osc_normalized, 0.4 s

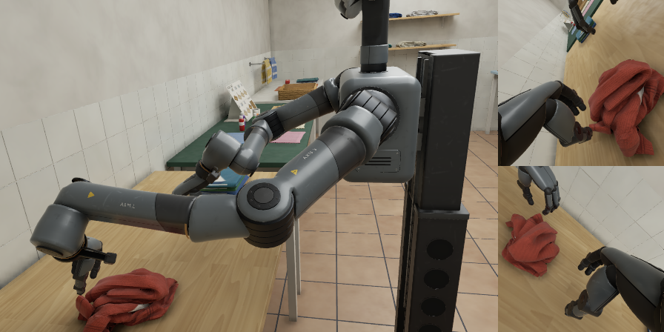R 510 174 144, -1 -1 -100, 100 5 -1, 70, tips 17 3 124, 27 89 125, 6 90 125, -16 89 121. L 664 407 117, 31 0 -95, -26 96 -8, 34, tips 17 -21 123, 26 -71 125, 6 -72 124, -15 -72 121. Base. Camera 131 971 586, 24 -91 -33, -97 -23 -7

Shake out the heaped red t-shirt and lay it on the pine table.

[0.064, 0.184, -0.138, -0.001, 0.002, 0.049, -0.01, 0.000, 0.034, 0.001, -0.001, -0.034, 0.000, 0.000, -0.028, 0.000, 0.004, -0.041, 0.000, 0.026, 0.023, -0.052, 0.029, 0.048, -0.121, 0.36, 0.000, 0.022, 0.007, -0.002, -0.012, 0.006, 0.000, 0.009, 0.000, 0.000, 0.000, 0.000, 0.000, 0.000, 0.000]
